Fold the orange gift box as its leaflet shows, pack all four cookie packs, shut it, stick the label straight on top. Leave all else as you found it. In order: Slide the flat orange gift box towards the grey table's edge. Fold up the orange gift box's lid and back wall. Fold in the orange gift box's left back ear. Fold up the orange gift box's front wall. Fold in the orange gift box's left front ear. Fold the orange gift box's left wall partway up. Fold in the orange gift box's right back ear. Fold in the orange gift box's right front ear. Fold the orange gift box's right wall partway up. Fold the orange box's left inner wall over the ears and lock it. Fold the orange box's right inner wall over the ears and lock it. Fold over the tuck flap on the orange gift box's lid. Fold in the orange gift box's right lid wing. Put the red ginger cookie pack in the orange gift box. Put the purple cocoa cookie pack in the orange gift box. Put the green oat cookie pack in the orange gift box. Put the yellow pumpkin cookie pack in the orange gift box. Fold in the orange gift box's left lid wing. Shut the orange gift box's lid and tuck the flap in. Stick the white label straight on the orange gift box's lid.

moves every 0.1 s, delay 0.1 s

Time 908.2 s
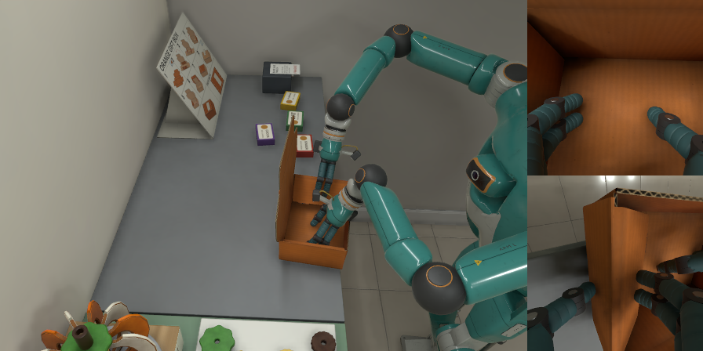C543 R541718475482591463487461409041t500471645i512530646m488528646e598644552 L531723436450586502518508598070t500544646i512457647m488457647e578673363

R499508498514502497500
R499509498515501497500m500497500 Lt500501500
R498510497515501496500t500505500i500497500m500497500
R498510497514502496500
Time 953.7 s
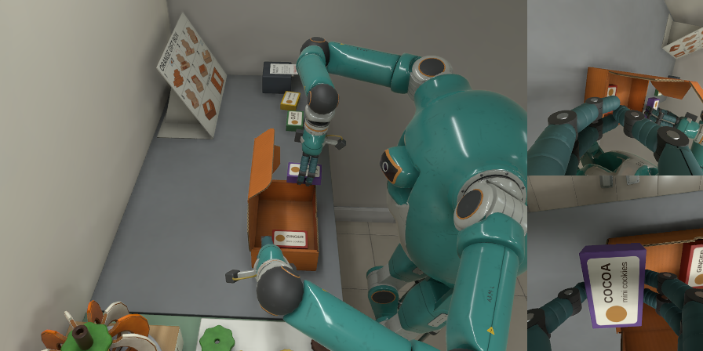C543 R527700470488599502490501400052t500465645i512534647m488534647e539650545 L501683388493565576493424565000t500506645i512497646m488497646e572663317

R480521464
R481533477
R486546491
R491549498
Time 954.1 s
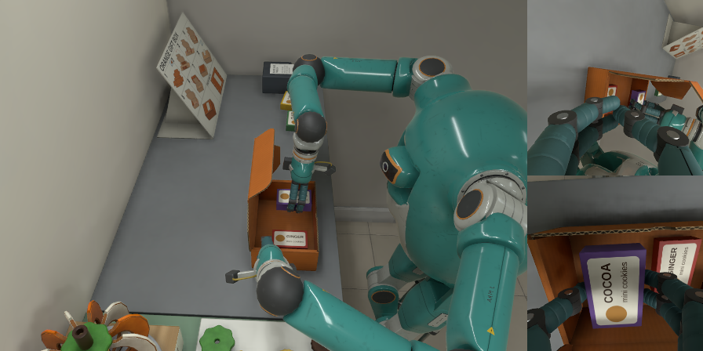C543 R519711456488599501494500400052t500465645i512534647m488534647e533656530 L501683388493565576493424565000t500506645i512497646m488497646e572663317

R496536501e503517501
R499518501
R500507501
hold
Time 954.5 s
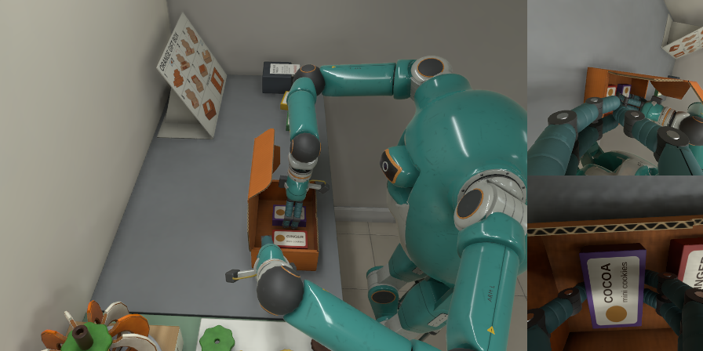C543 R518724456488599501494500400052t500465645i512534647m488534647e533664529 L501683388493565576494424564000t500506645i512497646m488497646e572663317

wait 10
Rt500509499i500493499m500493499
Rt500503500i500497500m500497500
Rt500499500i500501500m500501500
Rt500498500i500502500m500502500
Rt500497500i500503500m500503500
Rt500496500i500504500m500504500
Rt500489500i500512500m500511500
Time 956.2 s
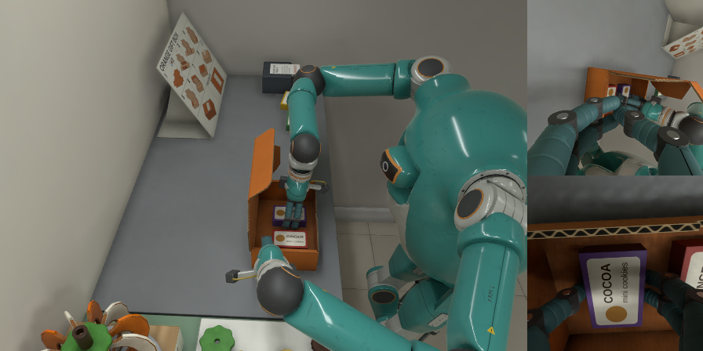C543 R518724456488599501494500400056t500463646i512536647m488536647e534664530 L501683388493565576494424564000t500506645i512497646m488497646e572663317

Rt500487500i500518500m500513500
Ri500518499
Ri500515499
Ri500507499
